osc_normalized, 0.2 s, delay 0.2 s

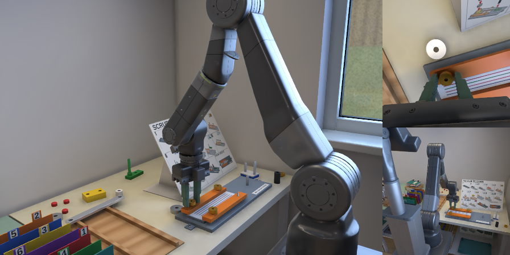R 459 -56 51, 0 0 -100, -21 -98 0, 32. Base. Camera -115 690 508, 59 -77 -24, -80 -61 -1

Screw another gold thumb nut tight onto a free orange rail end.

[0.000, 0.000, 0.000, 0.000, 0.000, 0.000, 0.61, 0.000, 0.000, 0.000]
